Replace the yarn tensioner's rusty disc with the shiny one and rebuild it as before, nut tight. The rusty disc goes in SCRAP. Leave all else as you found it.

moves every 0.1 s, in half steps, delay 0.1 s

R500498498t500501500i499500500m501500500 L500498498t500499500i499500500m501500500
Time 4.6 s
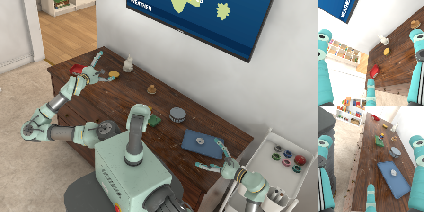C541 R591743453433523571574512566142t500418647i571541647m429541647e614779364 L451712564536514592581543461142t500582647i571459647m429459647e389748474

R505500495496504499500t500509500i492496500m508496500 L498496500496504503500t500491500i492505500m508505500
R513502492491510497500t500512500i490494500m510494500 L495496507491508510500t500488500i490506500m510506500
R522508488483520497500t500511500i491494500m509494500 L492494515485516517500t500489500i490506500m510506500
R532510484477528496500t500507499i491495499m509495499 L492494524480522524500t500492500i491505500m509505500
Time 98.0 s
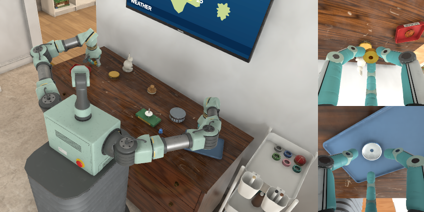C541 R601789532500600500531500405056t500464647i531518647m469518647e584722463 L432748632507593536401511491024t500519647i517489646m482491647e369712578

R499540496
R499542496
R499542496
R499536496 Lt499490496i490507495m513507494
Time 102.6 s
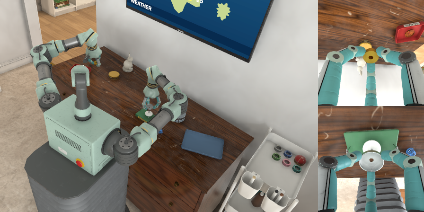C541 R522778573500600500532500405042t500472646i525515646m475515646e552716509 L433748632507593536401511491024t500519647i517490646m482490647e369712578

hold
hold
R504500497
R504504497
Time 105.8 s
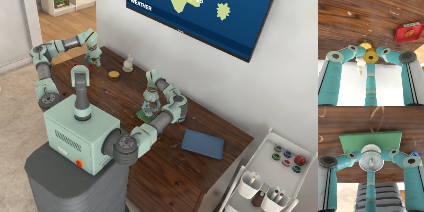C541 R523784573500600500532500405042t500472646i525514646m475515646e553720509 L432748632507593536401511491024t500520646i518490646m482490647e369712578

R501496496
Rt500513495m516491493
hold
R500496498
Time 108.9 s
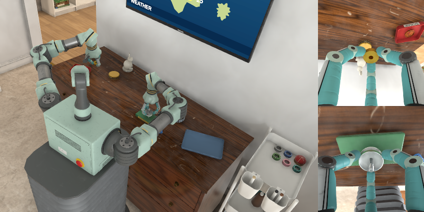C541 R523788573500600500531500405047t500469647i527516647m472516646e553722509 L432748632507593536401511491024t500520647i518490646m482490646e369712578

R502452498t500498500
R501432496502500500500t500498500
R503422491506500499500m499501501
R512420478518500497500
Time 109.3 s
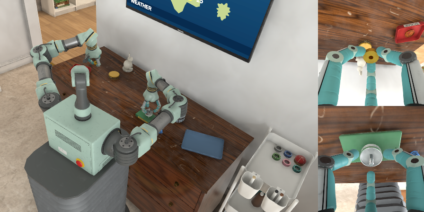C541 R523783573500600500530500405052t500466647i530517647m471517646e553719509 L432748632507593536401511491024t500520647i518490646m482490646e369712578

R526426459531500493500
R542448438541500489500
R551470420543500489500 Lt499490496m512508494
R561492404533500488500
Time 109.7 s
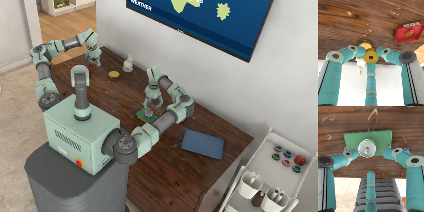C541 R526771569504599514531512406054t500465647i530517647m469518647e561712500 L432748632507593536401511491024t500520647i518490646m482490646e369712578

R568506399515498491500
R565522406492498499500
R558540421471498507500
R543564442460500513500
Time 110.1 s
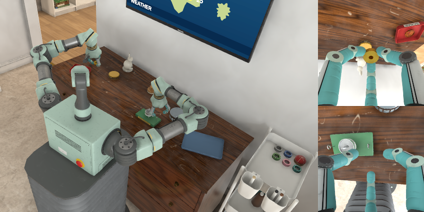C541 R537771554509596526532522408054t500465647i530517647m469518647e575713483 L432748632507593536401511491024t500520647i518490646m482490646e369712578

R532582460456500516500
R518584477466500512500
R510574488479500508500
R503548493
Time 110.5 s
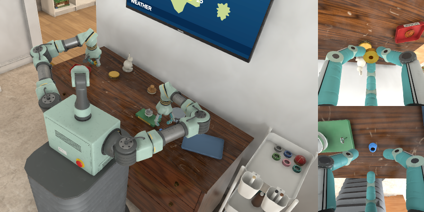C541 R543783546501600504531504405054t500465647i530517647m469518647e576718482 L432748632507593536401511491024t500520647i518490646m482490646e369712578

hold
hold
hold
R500498498
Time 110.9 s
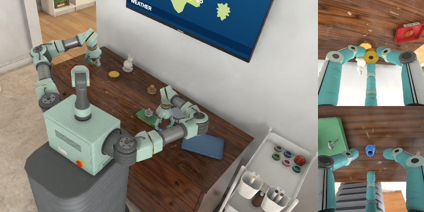C541 R543789545500600500531500405054t500465647i530517647m469518647e576721483 L432748632507593536401511491024t500520647i518490646m482490646e369712578

hold
R500500498500502500500t500505500i496497500m505497500
R500504498500510500500
R500516500500514500500t500505500i496498500m505497500
R500530500t500505500i496498500m505497500
R500542498t500503499i496498499m504498499 Lt499489496m512507494
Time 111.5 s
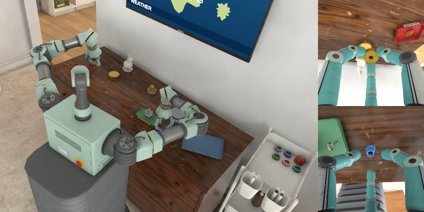C541 R543790545500600500528500404044t500470647i526515647m474515647e575722483 L432748632507593536401511491024t500520647i518490646m482490646e369712578

R500544498500502500500t500507498i491495497m509495497
R499536496t500502500i498499500m503498499
R500520498t500505499i494497498m507496498
Rt500498501i503502501m497502501
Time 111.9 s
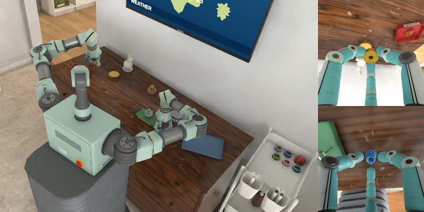C541 R543797546500600500525500403030t500476645i520511645m481511645e575726484 L432748632507593536401511491024t500520647i518490646m483490646e369712578

Ri503502501
hold
hold
Rt500503501i498499501m502499501
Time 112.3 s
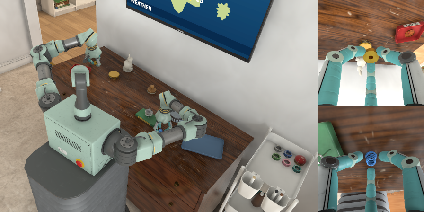C541 R543798546500600500525500403035t500475646i522513646m479512646e575727484 L432748632507593536401511491024t500520647i518490646m483490646e369712578

Rt500504500i497498500
Rt500505500i496498500m504498500
Rt500505500i496497500m505497500
Rt500505500i496498500m505497500
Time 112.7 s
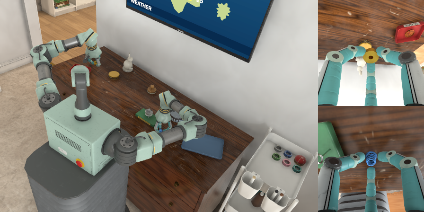C541 R543798546500600500525500403027t500479647i519511646m481511647e575727484 L432748632507593536401511491024t500520647i518490646m483490646e369712578

Rt500505500i496498500m504497500
Rt500505500i496498500m505497500
Rt500505500i496497500m505497500
Rt500505500i496497500m505497500
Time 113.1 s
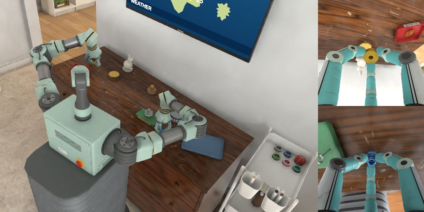C541 R543798546500600500525500403016t500485647i515509647m487508647e575727484 L432748632507593536401511491024t500520647i518490646m483490646e369712578

Rt500501499i498499499m502499499
Rt500504497i494497496m506496496
Rt500508496i490494494m510494494
R501496496t500509496i489494494m511494493
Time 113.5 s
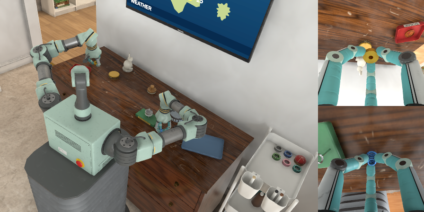C541 R543798546500600500525500403013t500486646i514508646m488506647e575727484 L432748632507593536401511491024t500520647i518490646m483490646e369712578

R499474496504500499500
R499446496508500497500
R498414498519500493500e511462480
R494392501531500489500
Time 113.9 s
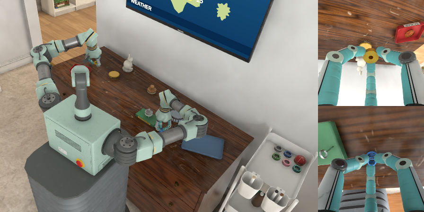C541 R543794545501600502525502403012t500487646i514508646m489506646e576726483 L432748632507593536401511491024t500520647i518490646m483490646e369712578

R486384513540500485500
R476386524542500485500
R458402550531500491500
R444420574516500499500
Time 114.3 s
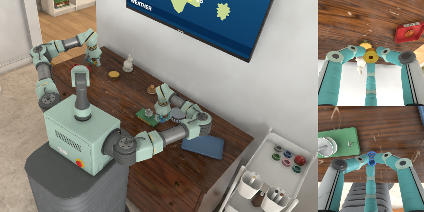C541 R540776549509597523526520405012t500487646i514508646m489506646e578717479 L432748632507593536401511491024t500520647i518490646m483490646e369712578

R434444592493500507500
R432464599474500513500
R435490594462500515500
R439510585460500513500
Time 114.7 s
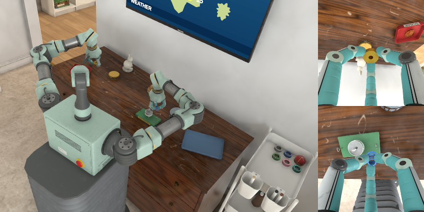C541 R530767563506598519525517405012t500487646i514508646m489506646e569711491 L432748632507593536401511491024t500520647i518490646m483490646e369712578

R457532560469500509500
R475544533479500506500
R491538510m510496495
hold
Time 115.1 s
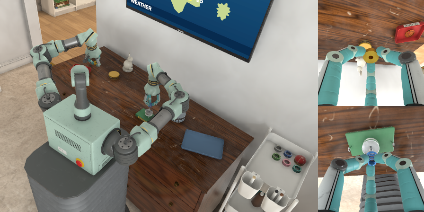C541 R523773573500600501524501403012t500487646i514508646m489506646e554711507 L432748632507593536401511491024t500520647i518490646m483490646e369712578

hold
hold
hold
R498512498
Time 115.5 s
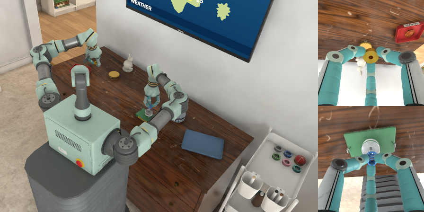C541 R523774573500600500525500403012t500487646i514508646m489507646e553713508 L432748632507593536401511491024t500520647i518490646m483490646e369712578

R496526501
R496538499
R498542498
R500542498
